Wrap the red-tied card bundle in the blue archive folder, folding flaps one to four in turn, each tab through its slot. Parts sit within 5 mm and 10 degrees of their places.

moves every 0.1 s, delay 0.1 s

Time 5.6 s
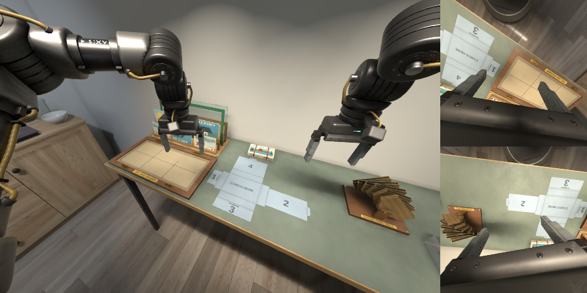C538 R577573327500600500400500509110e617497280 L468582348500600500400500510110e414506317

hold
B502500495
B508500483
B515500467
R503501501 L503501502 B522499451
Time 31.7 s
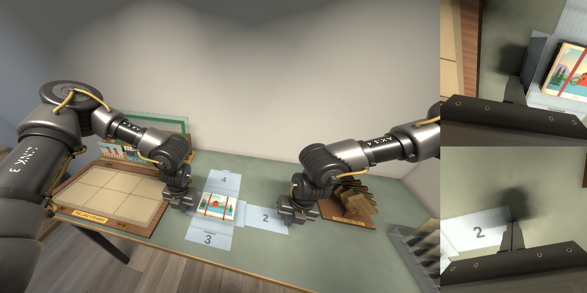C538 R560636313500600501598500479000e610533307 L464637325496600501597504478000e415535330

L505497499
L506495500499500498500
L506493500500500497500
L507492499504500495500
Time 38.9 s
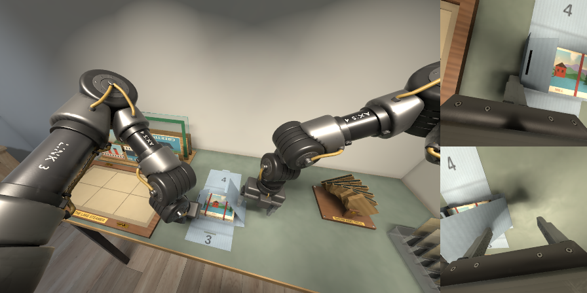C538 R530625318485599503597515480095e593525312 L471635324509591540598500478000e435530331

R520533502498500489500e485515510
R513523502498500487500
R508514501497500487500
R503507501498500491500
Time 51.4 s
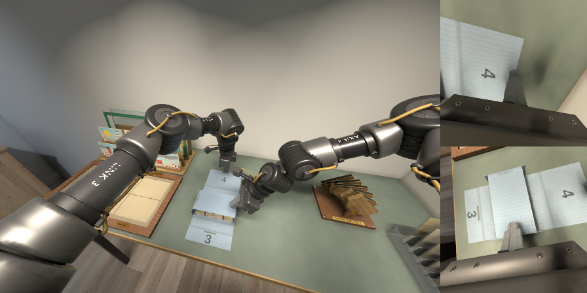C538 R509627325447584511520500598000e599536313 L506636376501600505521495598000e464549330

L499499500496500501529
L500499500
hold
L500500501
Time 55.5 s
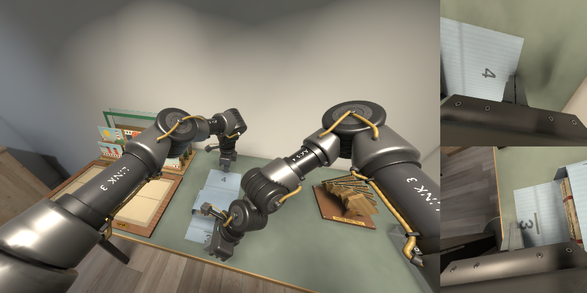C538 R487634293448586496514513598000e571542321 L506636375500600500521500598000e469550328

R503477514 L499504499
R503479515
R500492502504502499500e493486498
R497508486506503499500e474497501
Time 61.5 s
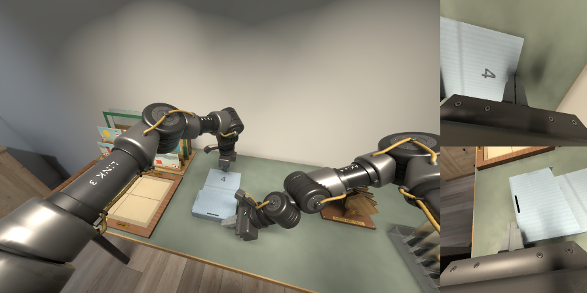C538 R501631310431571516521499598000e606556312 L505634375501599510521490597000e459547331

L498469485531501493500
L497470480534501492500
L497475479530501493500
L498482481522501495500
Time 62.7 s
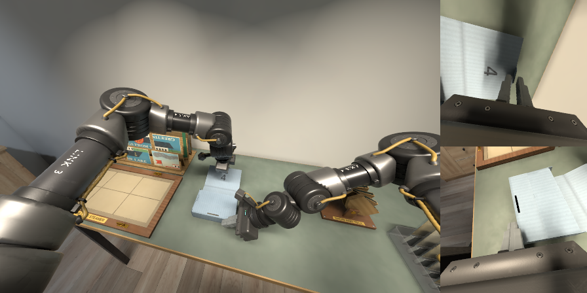C538 R502631310432571516521499598000e606556312 L505624372509589544519455587018e442539333

L497499507497500501500
L492497516491500502482
L485503524485500503500
L482516527479500505500
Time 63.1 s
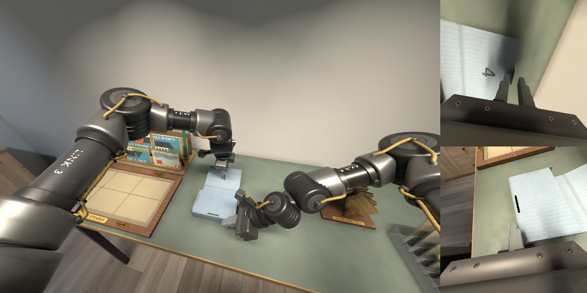C538 R502631310432571516522499598000e606556312 L503623376508593537520462591006e443540333

L485527520479500505500
L491528509484500504500
L496521501490500502500
hold
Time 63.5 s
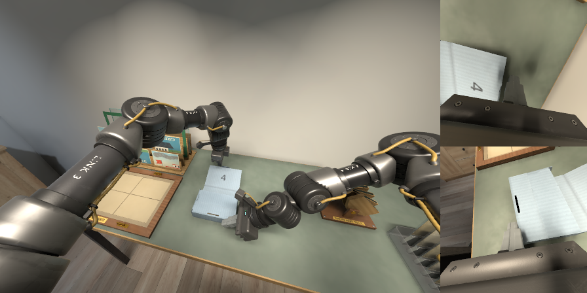C538 R501631310432571516522499598000e606556312 L498632381502599512521488597000e454548332

hold
hold
hold
hold
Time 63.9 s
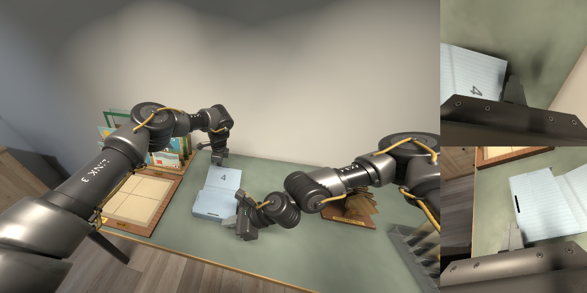C538 R502631310432571516522499598000e606556312 L498634381502599510521490597000e455548332

hold
L500501502
hold
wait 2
L499498495501500500500
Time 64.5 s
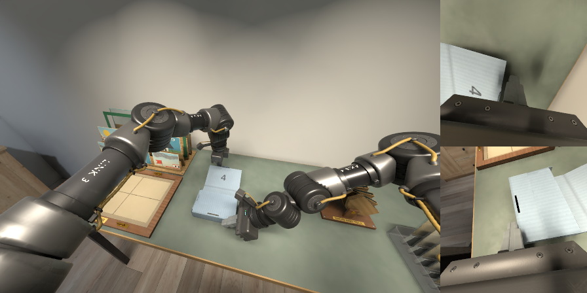C538 R502631310432571516522499598000e606556312 L498634382502599510521490597000e455548332

L498494490502500500500
L497487489
L497480489501500499500
L496473484501500497500e474475500
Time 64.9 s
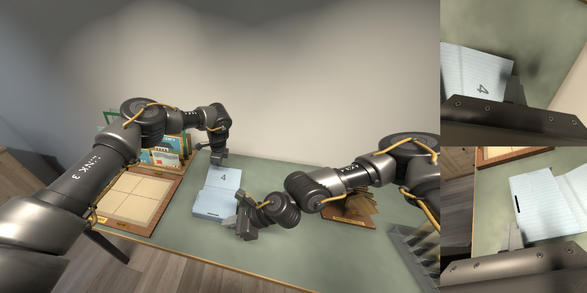C538 R502631310432571516522499598000e606556312 L497630378502599512521488597000e450545333

L495468477502501495500e465467498
L493469468501501493500e457471497
L492475462499501492522e454480496
L493485458495501493500
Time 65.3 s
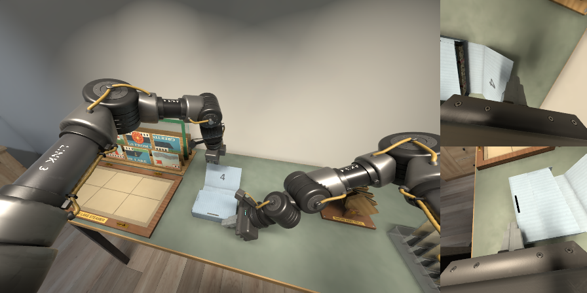C538 R502631310432571516521499598000e606556312 L495617368510598515521483596000e437534332

L496494458491501496540
L503502466486501500540
L510510478483501503540
L517519494482500506532e542508503
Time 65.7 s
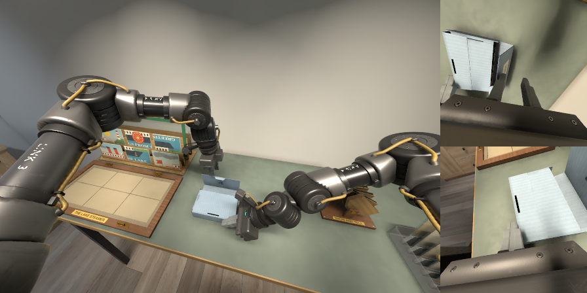C538 R502631310432571516521499598000e606556312 L495616352514599499521499598048e430533332

L523526506485500507500e560510501
L527531516491501508500e567515497
L527534520499501507500e566519493
L523531517506501506500e547519493
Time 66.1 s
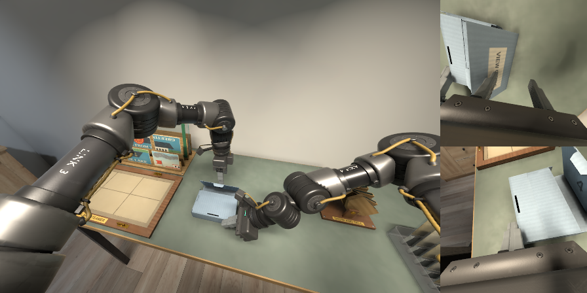C538 R501631310432571516521499598000e606556312 L503626355505599484521515597065e448537332

L518525511512501505500e526513495
L513519507515500502500e506506499
L509514505515500499500e495503502
L505509503510500498500
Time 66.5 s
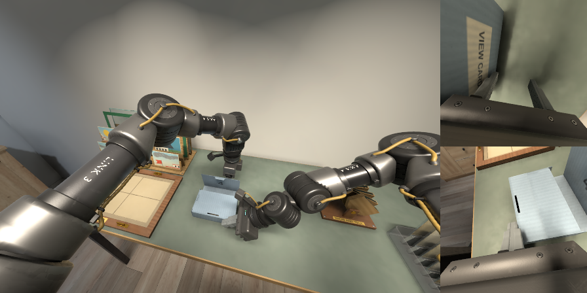C538 R502631310432571516522499598000e606556312 L510635359499600499521501598065e462542330

L501506501504500498500
L499503499
L499503497
L499502496
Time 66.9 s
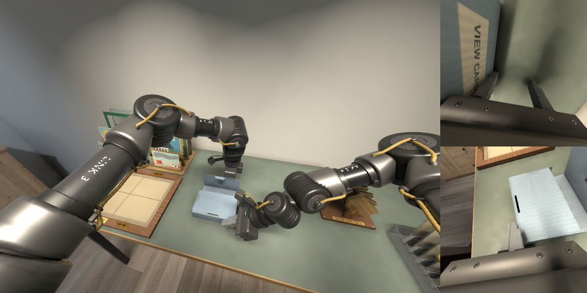C538 R502631310432571516521499598000e606556312 L511636359501600505521495598064e459543331

hold
L499500497499500500500
L499498497497500501500
L499496497496500501500
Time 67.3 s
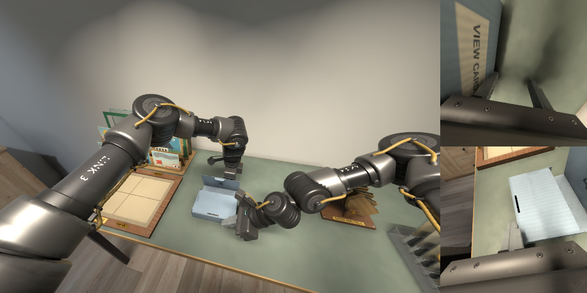C538 R502631310432571516521499598000e606556312 L511636359501600505521495598064e459543330

L499495497495500501500
L499494496493500502500
L498494494490501502500
L498494492489501503500
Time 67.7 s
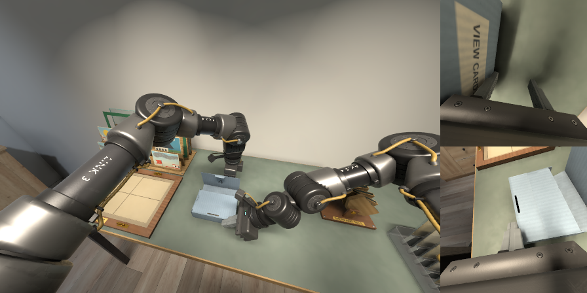C538 R502631310432571516521499598000e606556312 L511634358499600498521503598064e461542330

L498494492490500502500
L499496494494500502500
hold
L500500499499500500500
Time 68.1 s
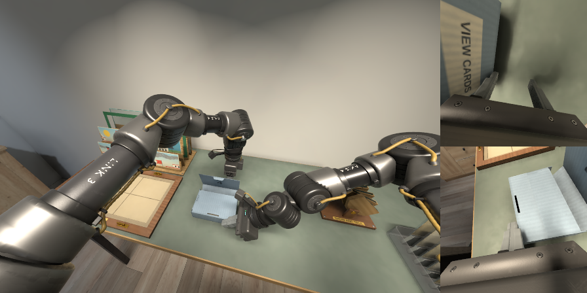C538 R502631310432571516521499598000e606556312 L510632355497599487521514597065e466542328

hold
hold
hold
L496499499493500498500
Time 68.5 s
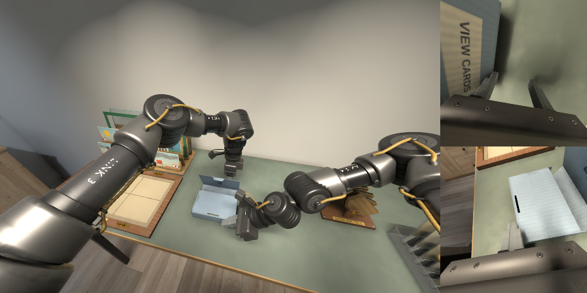C538 R502631310432571516521499598000e606556312 L510632355497599487521514597065e465542329

L492498498487499496500
L487497497483497494500
L485496494482496492500
L484495489481496492500e485504506
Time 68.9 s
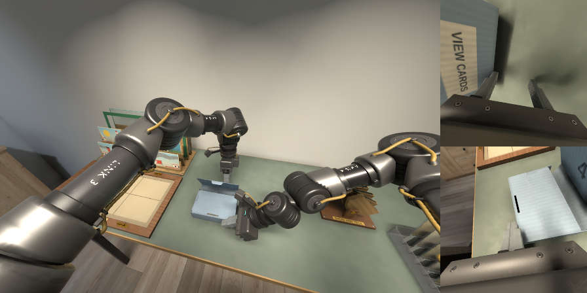C538 R501631310432571515521499598000e606556312 L507631354504595469520529594065e465544329

L484495485482496493500e482502506
L484496482482496494500e480504507
L484498481483495494500e477508506
L488501483487497497500
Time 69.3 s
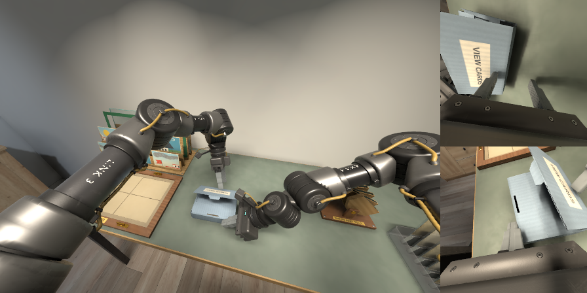C538 R502630310432571515521499598000e606556312 L500628347517582445518552584065e455547332

L494503486492499499500
L498502490495500501500
L499497494497500501500
L498494494501500500500
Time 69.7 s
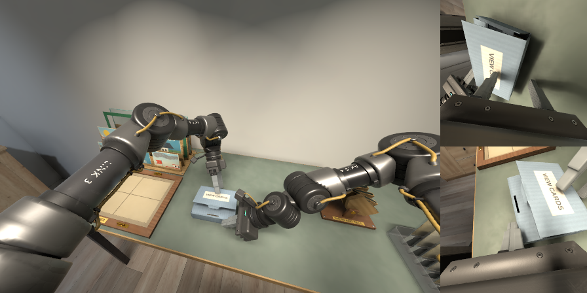C538 R502631310432571515521499598000e606556312 L498629342518577439517558579065e453549333

L498494492506500499500e466493505
L498494491509500498500e457491505
L498495491511500497500e459496502
L498498491512500497500e461499501
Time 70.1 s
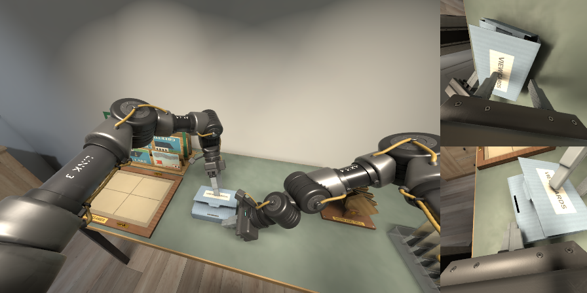C538 R502631310432571515521499598000e606556312 L497626338520583448519549585065e439546334

L498500492513500497500
L498502492512500497500
L499501494510500497500
L499502496508500498500
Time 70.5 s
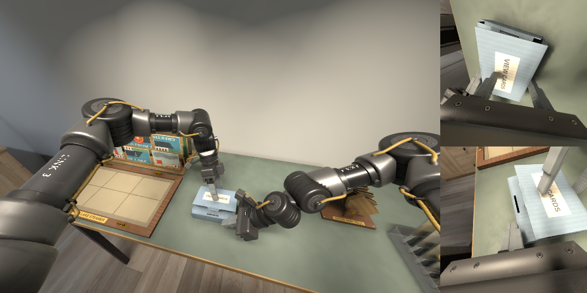C538 R502631310432571515521499598000e606556312 L497626335523590463520533592065e427546334

L500502498506500499500
L500502499503500499500
L500501500
hold
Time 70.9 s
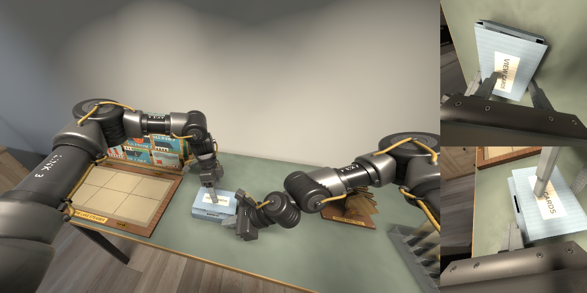C538 R502631310432571515521499598000e606556312 L497626334525592468521527594065e424546333

hold
hold
R500506501495500500500 L500501500
R500505502492500501500
R500505502493500501500
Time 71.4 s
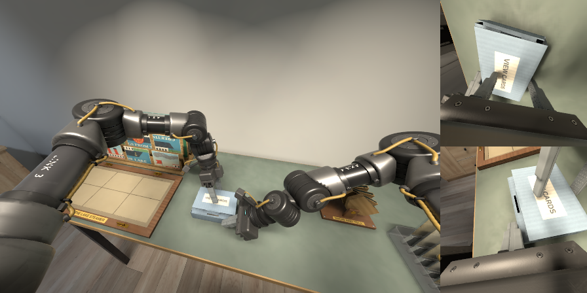C538 R502631310431572513521502598000e606556312 L496626334525591468521527594065e424546333

hold
R500506501
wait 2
L500501500501500500500
L499501499503500499500
